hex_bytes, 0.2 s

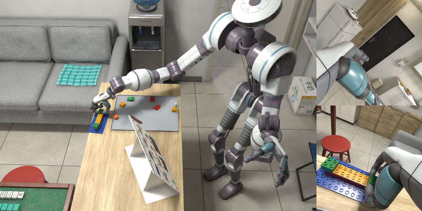R -380 1583 1611, -4 98 -18, -99 -1 16, 13, tips 24 34 133, 26 80 135, 9 55 79. L 416 1092 795, -71 16 -69, -70 0 71, 119, tips 21 14 152, 30 -130 154, 6 -130 154. Base. Camera 1616, 0 68 73, 100 0 0

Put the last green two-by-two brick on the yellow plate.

7FD7FF827800800800FFF800800800800800800800800800800800800800800800000800800800800800800800800800800800800
